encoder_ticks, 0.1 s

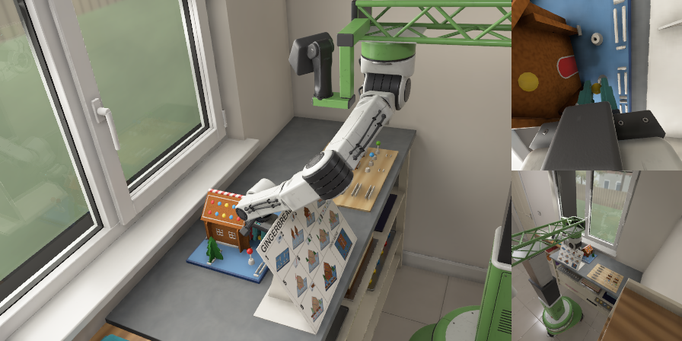R joints -88 81 127 99 -82 -39 76, 678 207 64, 25 -18 -95, -97 -4 -25, 18. Torso joints 599. Base. Camera 37 1234 1052, 45 -73 -52, -88 -46 -11
1048,2975,3488,3173,1119,1604,2913,18,599,0,0,2048

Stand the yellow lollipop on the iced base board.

1048,2974,3488,3172,1118,1605,2914,30,599,0,0,2048
